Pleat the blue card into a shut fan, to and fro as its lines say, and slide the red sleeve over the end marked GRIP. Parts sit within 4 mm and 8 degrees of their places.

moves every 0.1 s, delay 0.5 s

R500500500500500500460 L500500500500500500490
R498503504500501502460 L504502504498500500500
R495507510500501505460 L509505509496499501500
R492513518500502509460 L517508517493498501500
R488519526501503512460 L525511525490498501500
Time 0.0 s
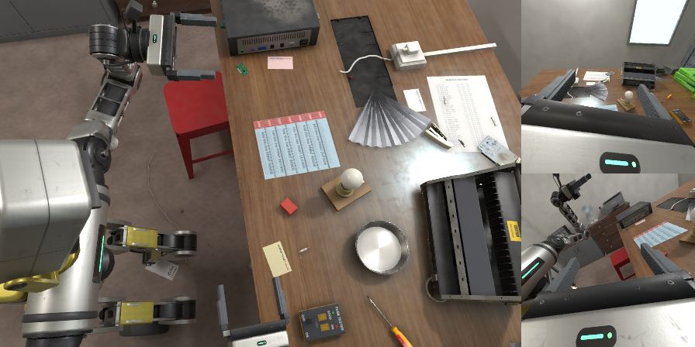C569 R497686262480507598594528518110e457729188 L477640373600507504503517402110e404700399

R485523532501504515500 L532516531487498502500
R484525534501505517500 L535520533487497503500
R484526535501505517500 L536524531487496503500
R484526535500504517500 L537527527488496503500
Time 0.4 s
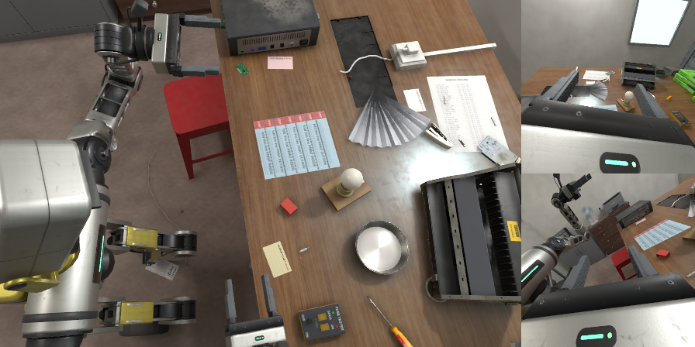C569 R495689266481506598592535516042e455732189 L481642377600508505504511401100e404702398

R484526535500504518500e479517515 L537531524490497504500
R484526535501505518500 L537533520491497505500
R483527535501505517500 L537535516492497505500
R484527535500505517500 L536537513493497506500
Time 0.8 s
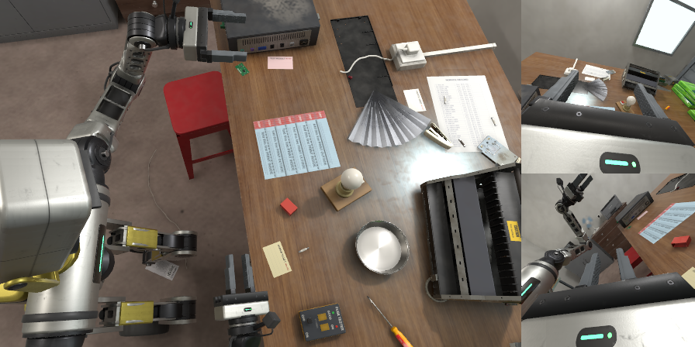C569 R488700280487501599582556510030e446740192 L496650391599513507508492401100e405705397

R484527535500505517500 L536539509494497506500
R484526535500504517500 L535541505495498506500
R484527535501504517500 L534542501497499507500
R484527535501505517500e473509526 L533542498498499507500
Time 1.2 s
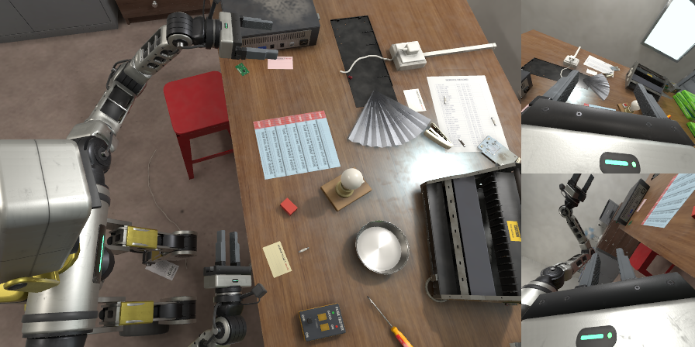C569 R481710294493498600567574506030e439746197 L510663400598520509513480403100e405704397

R483527535500505517500 L533543495499499507500
R484527535500505517500e482504520 L532544492500499508500
R488520525500503513500e493501509 L530544489501500508500
R495509510e499500502 L529543486502500508500
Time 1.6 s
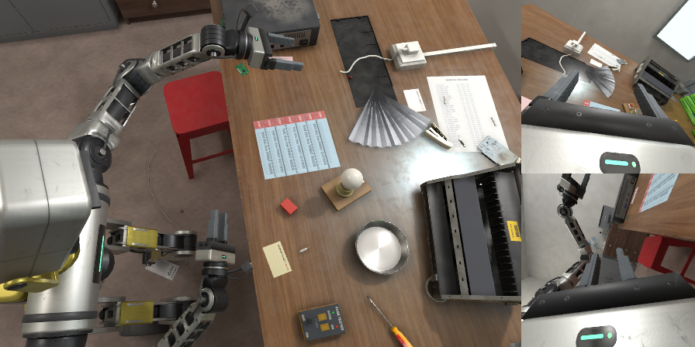C569 R473723311501497600543590502030e427752207 L527683404594531510519473406100e413703397

L527543484503500508500
L526544482504501508500
R500499500500500500500 L525544480506502508500
R500500500 L524543479508502508500
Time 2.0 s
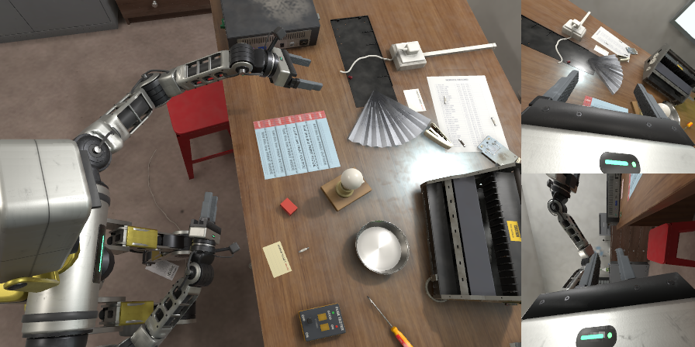C569 R466733325508498600522598500030e419754215 L540700402591541510523474406100e423707392

L521540479509502508500
L518537479508502508500
L515530483507502506500
L510520488505502504500
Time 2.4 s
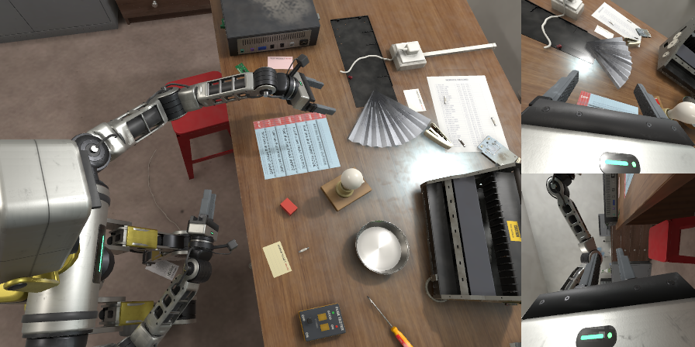C569 R466734326508498600519598500030e418754216 L553722394584553512524483404100e438713382

L505511494503501502500
L502504497
hold
hold
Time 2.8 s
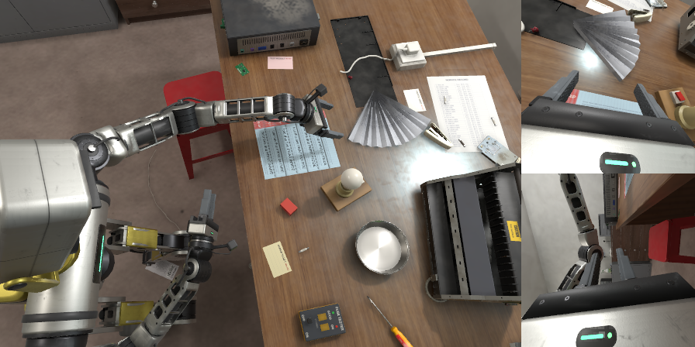C569 R466734326508498600519598500030e418754216 L562738385578560516522497402100e448715373

hold
Re507499494
Re517497486
Re523495482
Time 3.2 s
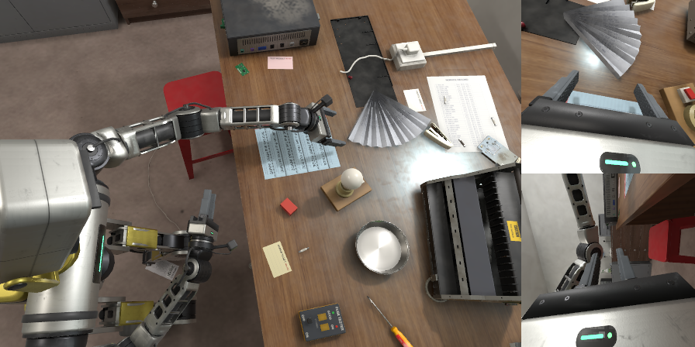C569 R466734326508498600519598500030e418754216 L563741384577561517521500402100e449715371

Re524493482
R499502502500501501500e518495489 L500503501
R497506507500501504500e504499500 L500511500
R494511514500502507500 L500517499
R491517521500503510500 L500517499
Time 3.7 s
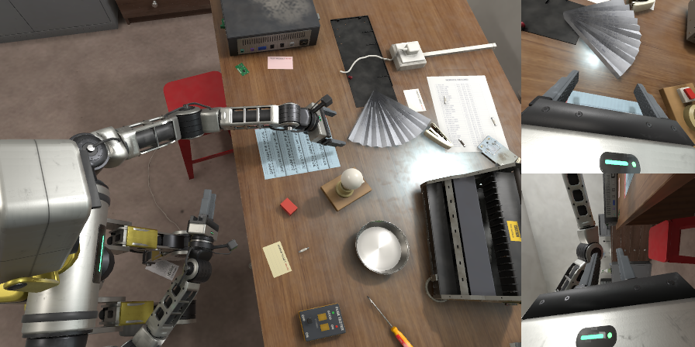C569 R466734326508498600519598500030e425753211 L563741384577561517521500402100e449715371

R494522522501503511500 L498513500
R503524518501502509500 L494506499500500501500
R509522512500501506500 L489502498
R511516506 L484502496499502501500
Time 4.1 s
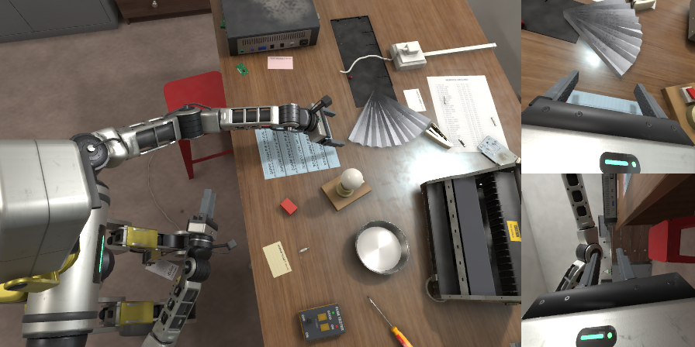C569 R465736328510498600515599500030e427752211 L563744384577561517521500402100e449716370

R508509502 L479502494500503500500
R504504501 L471502491500504500500
L464502489499504501500
L461502489499505501500
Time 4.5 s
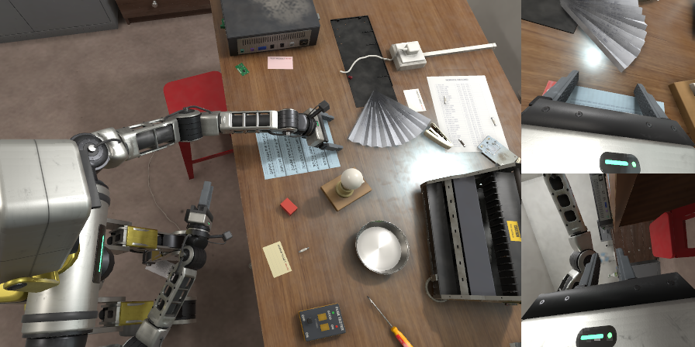C569 R464746336513500599501600500030e426753217 L562748383577561517521500402100e447718371

L461502489500506501500
L461502491500506501500
L461502492500505501500
L462503495
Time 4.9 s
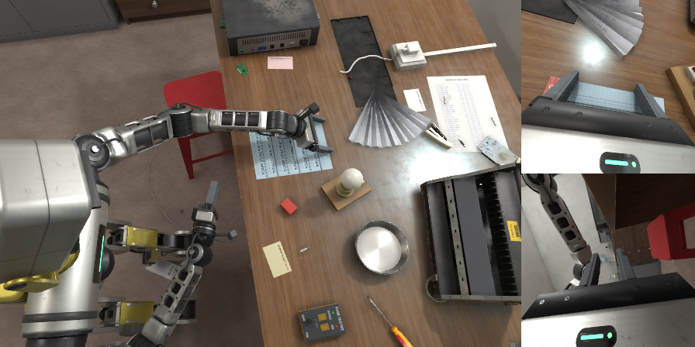C569 R467749337513500599500600500030e427752218 L552748380578561513517500401100e435721378

L467502497
L475502498499501501500
R501501500 L485501499
L495497500500500501500
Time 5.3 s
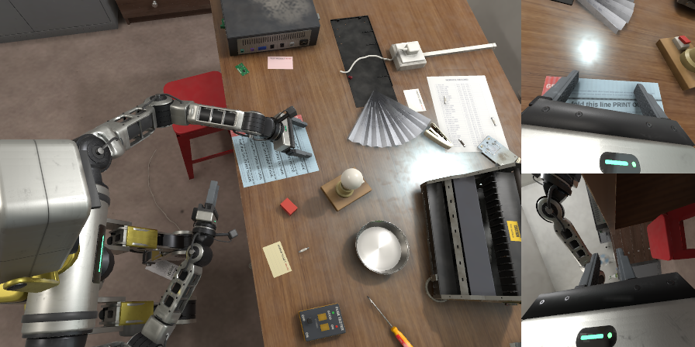C569 R467749337513500599500600500030e427752218 L535748375579561507509500400100e419720387

L501495500
hold
hold
L500499500
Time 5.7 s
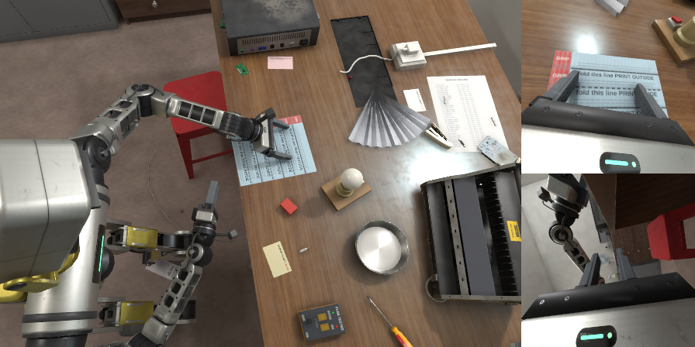C569 R467749337513500599500600500030e427752218 L523748374579561506507500400100e410717391

hold
hold
R500500496 L507498502500499500500
R500500494 L515496503500497500500
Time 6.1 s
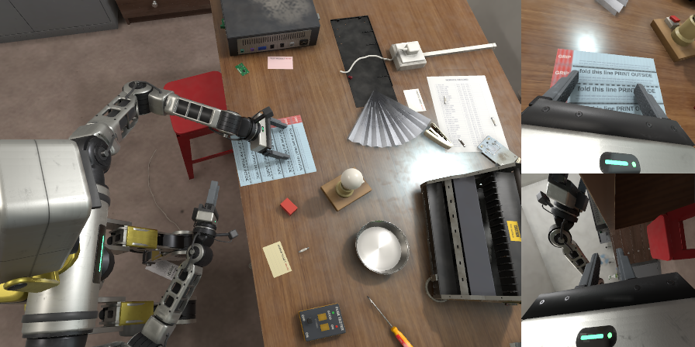C569 R467749337514500599500600500030e427752218 L522746374578562506507500400100e410716392

L524495505500495500500
R500500499 L531493507500493500500
L534491507500492500500
L532491507500493500500
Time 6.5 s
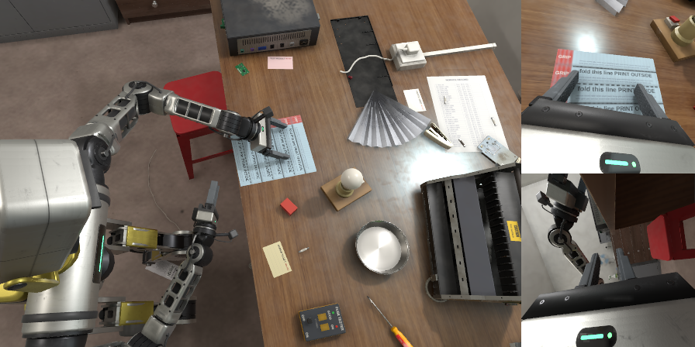C569 R467749337514500599500600500030e427752218 L523746374579562506508500400100e411716391

L525493505500494500500
L516496504500496500500
L508498502
hold
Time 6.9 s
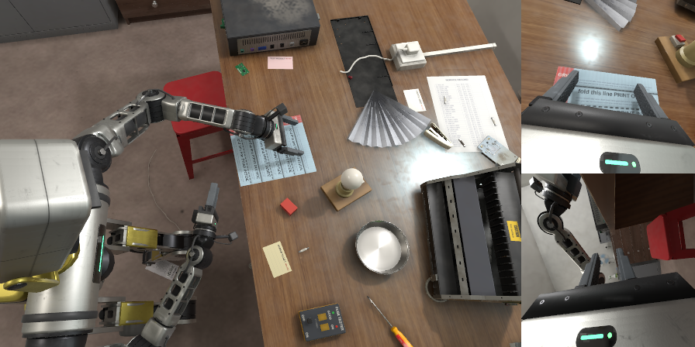C569 R467749336514500599500600500030e427752217 L536743377577562513517500402100e423721385

hold
hold
R501500497 L500508500
R502500494 L500515499501499499500
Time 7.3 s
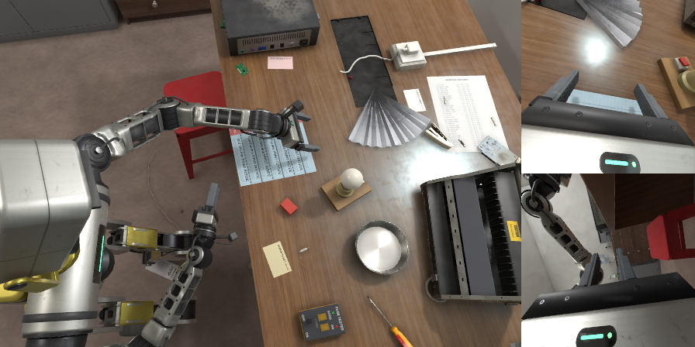C569 R467749336514500599500600500030e427752217 L543741379576562518523500403100e432721381

R502500495 L501518498
L500515499
L496509499
L492503498
L488502496500502500500
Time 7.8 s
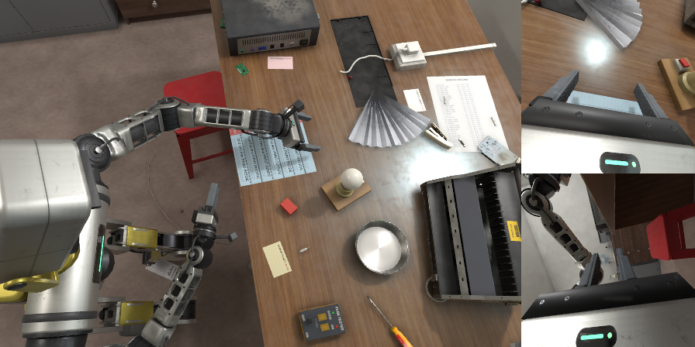C569 R467749335514500599500600500030e427752216 L543742379576562518523500403100e431721381

L484502493500504501500
L478502489500506501500
L472502486500509501500
L469502486500510501500
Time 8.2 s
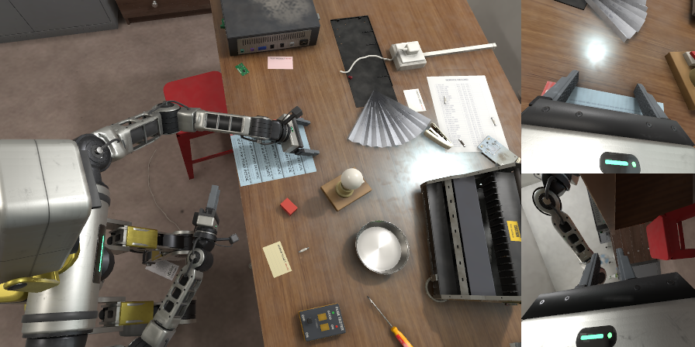C569 R468749334514500599500600500030e427752215 L543748378577561519524500403100e430724379

L468503488500509502500
L474503492
L482502496
L490499498
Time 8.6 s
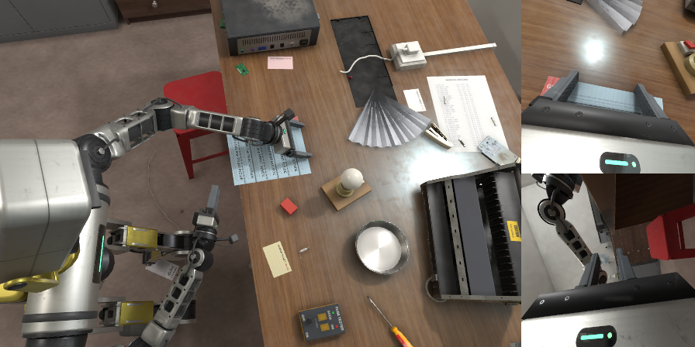C569 R468749334514500599500600500030e427752215 L535748375579560514518500402100e420723384

L498495500
hold
hold
hold
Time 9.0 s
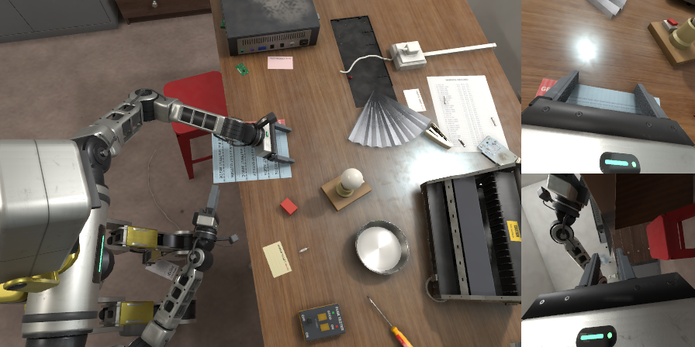C569 R468749334513500599500600500030e427752215 L524748370580559507508500400100e411720389

R500500505 L500494502497502501500
R500500511 L500489503494503503500
R499500514 L500484505491504504500
R499501514 L499480506489505504500
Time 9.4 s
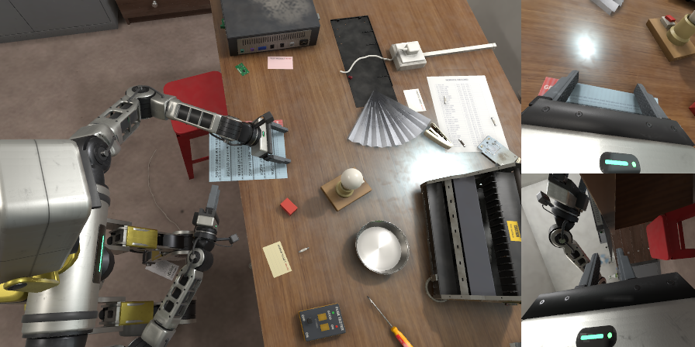C569 R468749334514500599500600500030e427752215 L523746370579561506508500400100e411719390

R500500513 L498477506488505504500
R500500511 L498478506488505504500
R500500506 L499483505490504504500
L499488503493503503500
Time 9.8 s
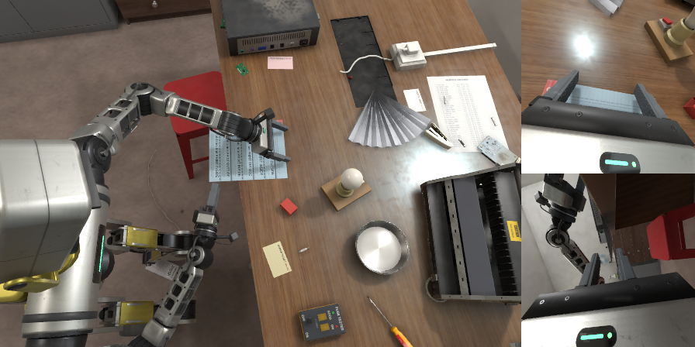C569 R467749337513500599500600500030e428752219 L523743371577563500505494400100e411714392

R500500500 L500493501496502501500
hold
hold
hold
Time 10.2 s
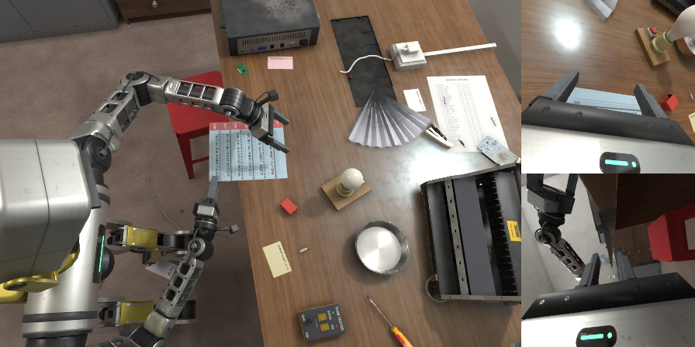C569 R467749342513500599500600500030e428752223 L522734374573566483499477403100e412707395

R500500500500500500470 L499496502497501502460
L498490504493503503460
L497484507490504504460
R500499500 L496480508488505505460
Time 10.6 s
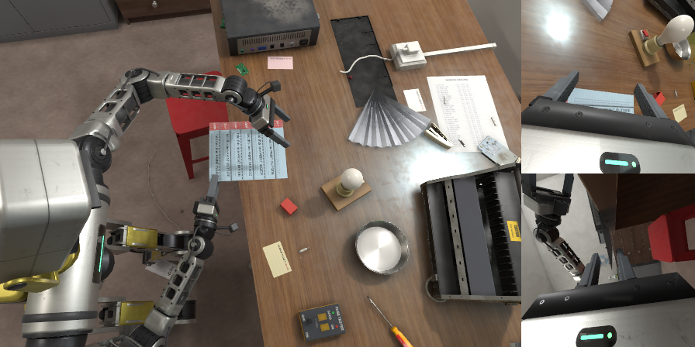C569 R467749343514500599500600500030e428752223 L522732374572566478497472404100e412707395

R500492500 L496479508487506505500
R500483500 L496479507487506505500
R500471500e504499501 L496479507487505505500
R501460498e503499504 L497480506487505505500
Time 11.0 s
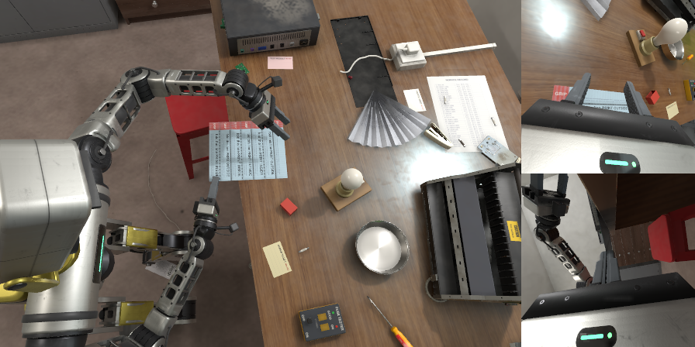C569 R467749343514500599500600500000e428752223 L521728376568567469494463407049e413706396

R506457489 L497481504487506505500
R512460478500499500500 L496481502487506505500
R518467468 L496482498488506505500
R521475461500499500500 L497483494488505505500
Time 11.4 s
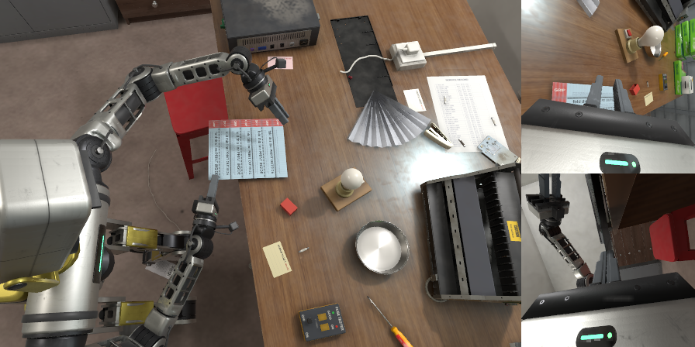C569 R467744343514500599500600500000e429751223 L519719379561564453491447416020e416705395

R522479458500498500500 L497485490487505505500
R523481458 L497486486487506505500
R523481458501499500500 L497488481487506505500
R523481457501498500500 L497490476487505505500
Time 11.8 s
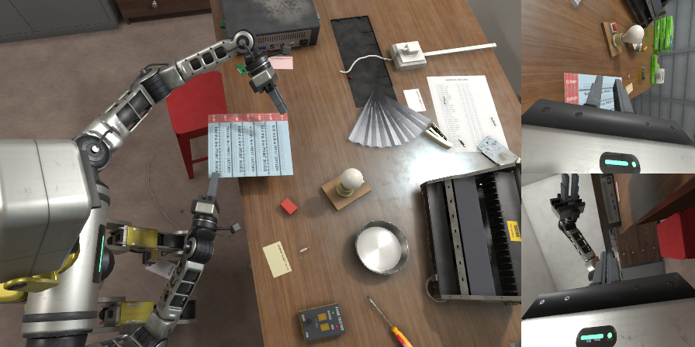C569 R472725334513500599500600500000e432751221 L517710380551555434488429431020e426703393

R523481457 L497492470487505505500
R523482458500499500500 L498494465487506505500
R523482458500499500500 L498494461487506504500
R524482457500498500500 L498495459487505505500
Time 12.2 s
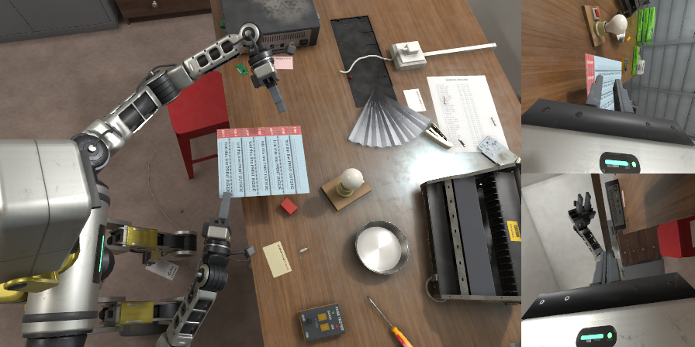C569 R483716315511500599500600500000e440747207 L516703374541544420488416448020e431703391

R524481457 L498495458487505505500
R523481458500499499500 L498496459487506505500
R521484461500499500500 L497496459487506505500
R518486466501499500500 L498495459487505505500
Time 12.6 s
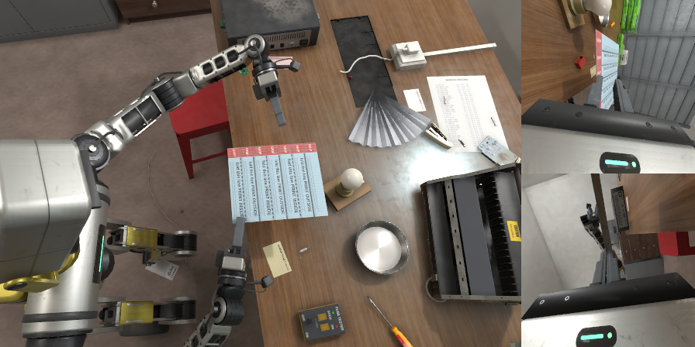C569 R493708297509500600500600500000e445742195 L516701359531530410491406466020e433708388

R514489475501499500500 L499496462489504504500
R509493484500499500500 L500497466492504503500
R504496492 L501498472495502502500
L502499477497501501500
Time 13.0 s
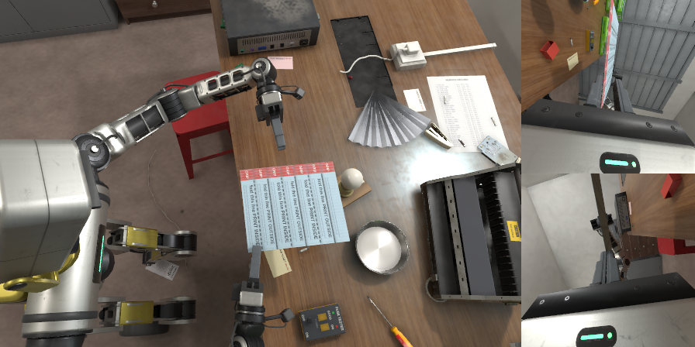C569 R503700278507501600500600499000e449735187 L515699341522513403496401486020e436715383

L502500481
L502500482
L502500485
L502500488
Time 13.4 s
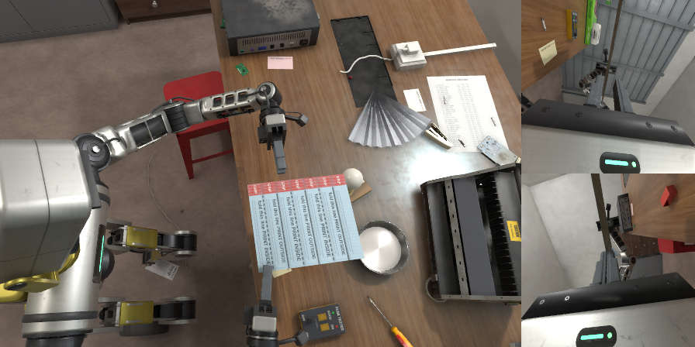C569 R508697270505500600500600500000e451733184 L515697326516501401500400499020e438720377

L501500493
hold
hold
hold
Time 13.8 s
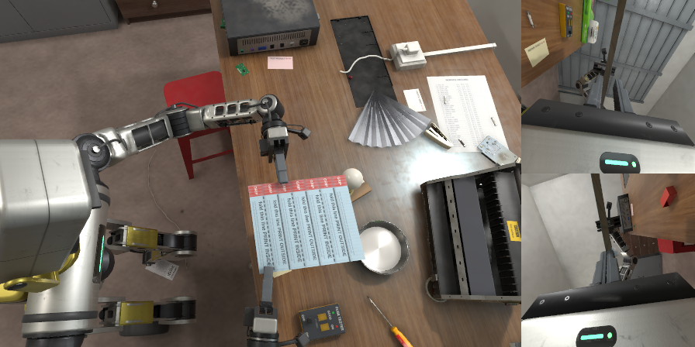C569 R508696270505500600500600500000e451733184 L516697318516500401501400500020e440722374

L500500501500500500480
hold
R501500500 L500500500
hold
L499497500
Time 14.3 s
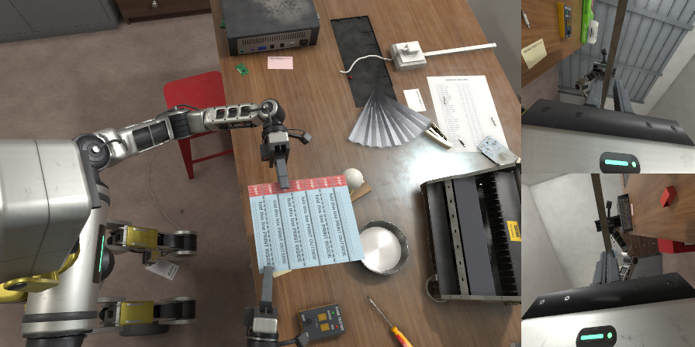C569 R508697270505500600500600500000e451733184 L517697316516500401501400500020e440722374

L498491500
R500500500 L496486499
L492485499
L489486498
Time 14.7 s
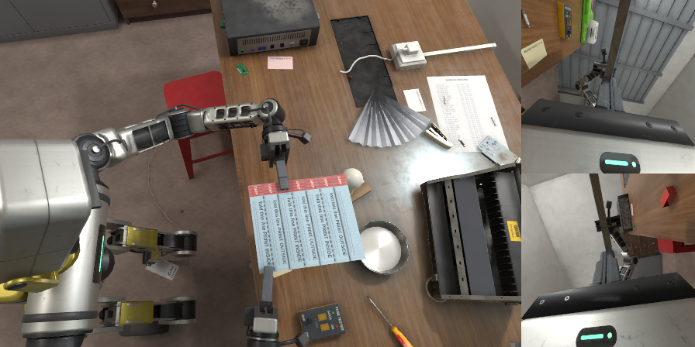C569 R508697270505500600500600500000e451733184 L517697316516500401501400500000e440722374

L486489498
L485492497
L484496497e492505503
L485499497
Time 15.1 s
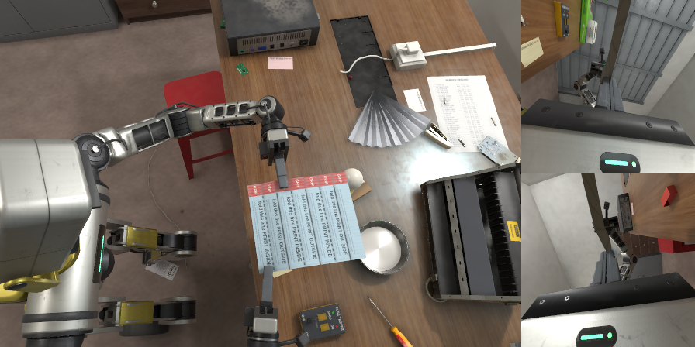C569 R508696270504500600500600500000e451733184 L515692316517501401501400499000e440720375

L486502498
L488503498
L491503499
L495503499
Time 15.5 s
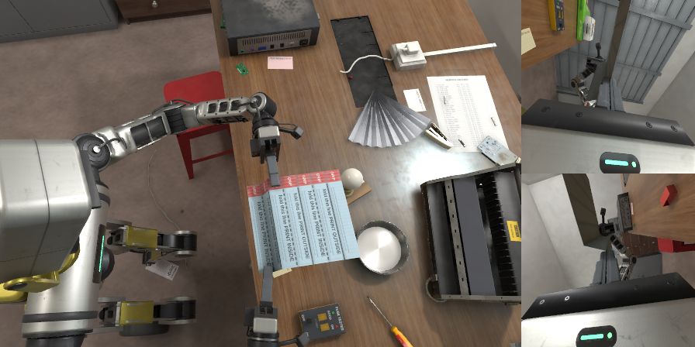C569 R508697270504500600500600500000e451733184 L509688315517500401500400500000e436721378

L497502499
hold
hold
hold
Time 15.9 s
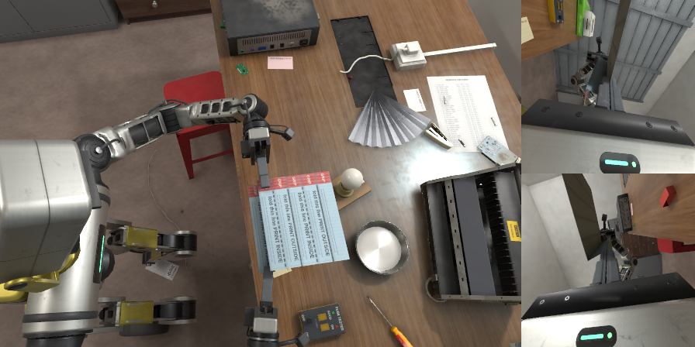C569 R508697270505500600500600500000e451733184 L504689314517500401501400501000e432723379

hold
R502499494500501500510
R503499487
R505499480
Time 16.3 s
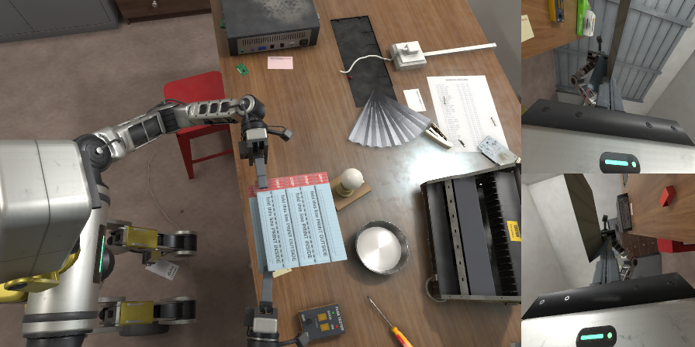C569 R508697270505500600500600500000e451733184 L504689314517499401501400501000e432723379

R507499480501499500500
R514497486501496501500
R522493492500493500500
R530490498500491500500
R534488503500490500500
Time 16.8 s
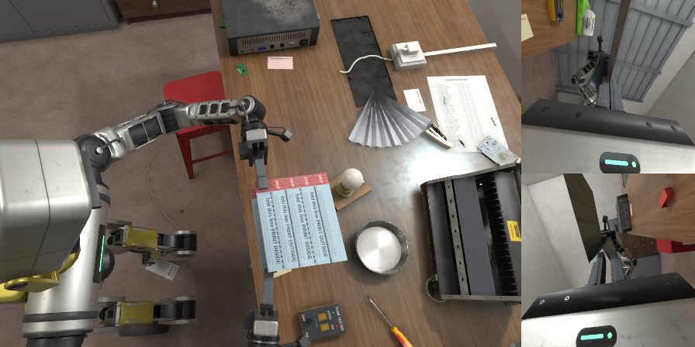C569 R508696267505501600501600499010e450732182 L504690313517499401501400501000e432723379

R532488508500490500500
R525490511499491500500
R515494513499495500500
R506498513
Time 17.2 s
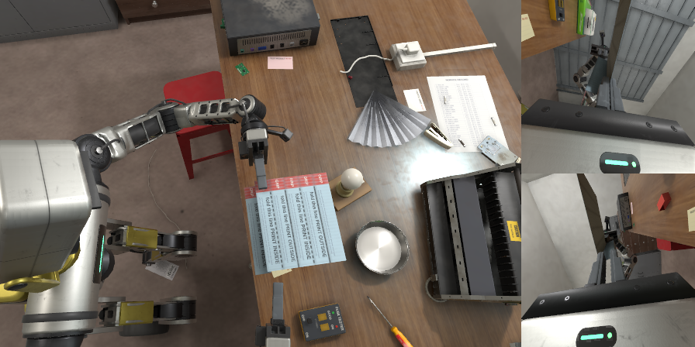C569 R515695262500500600500600500010e455729183 L504690314516500401501400500000e432723379

R501500514500500500500
R498500516
R498500516
R498500513
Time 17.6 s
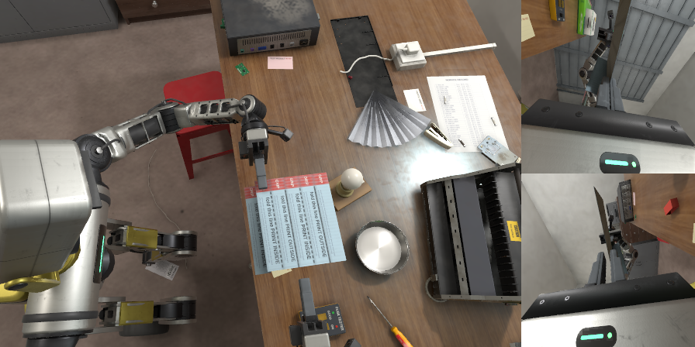C569 R528689265483500599500600500010e472714197 L504690314516500401501400500000e432723379

R499500507
hold
hold
R500500500500500500490
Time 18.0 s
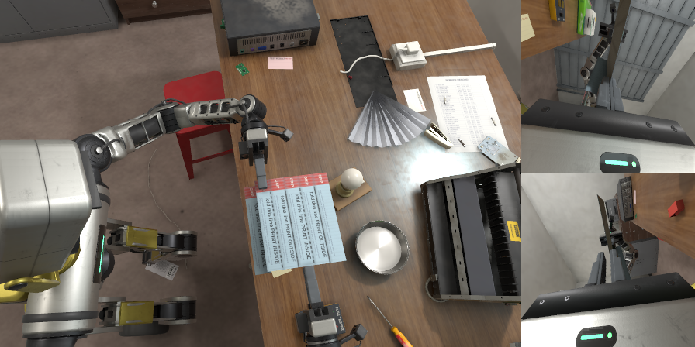C569 R528689272482500598501600500010e473715200 L504690314516500401501400500000e432723379

hold
hold
hold
hold
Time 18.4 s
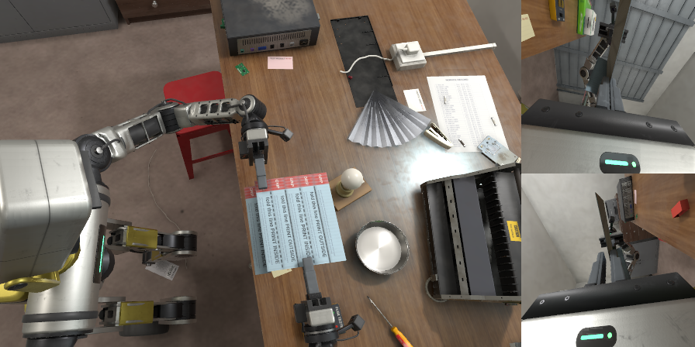C569 R528689275483500598500600500010e473715201 L504690314516500401501400500000e432723379

hold
L500500500500500500510
hold
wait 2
L500500501
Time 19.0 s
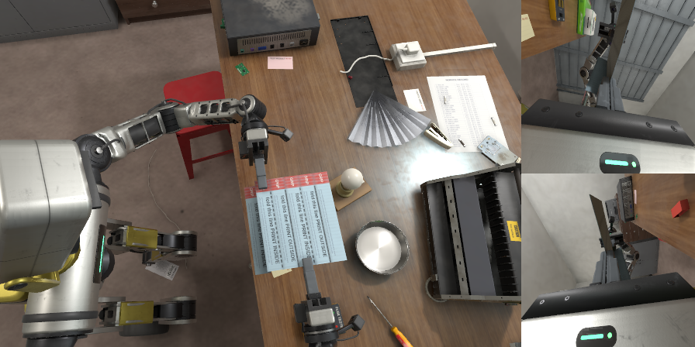C569 R528689275483500598500600500000e473715201 L504690314516500401501400500000e432723379

L502499502500499499500
hold
hold
hold
L500500500500500500490
